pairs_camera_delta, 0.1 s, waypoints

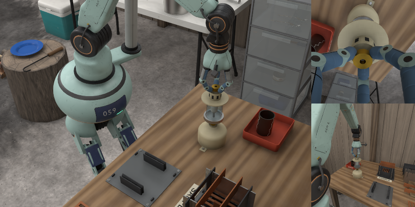R 204 -56 1229, 5 77 63, -72 -41 56, 21, tips 0 -19 146, 16 9 146, -15 10 146. Base. Camera 989, -4 -78 -63

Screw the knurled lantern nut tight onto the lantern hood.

position x=+0 y=-1 z=-1 rotation rx=+1.4 ry=+23.8 rz=+19.2 grip=-14 thumb thumb_x=+0 thumb_y=+9 thumb_z=-4 index index_x=-13 index_y=-7 index_z=-7 middle middle_x=+11 middle_y=-8 middle_z=-7 | base forward=+0 left=+0 turn_left=+0.0
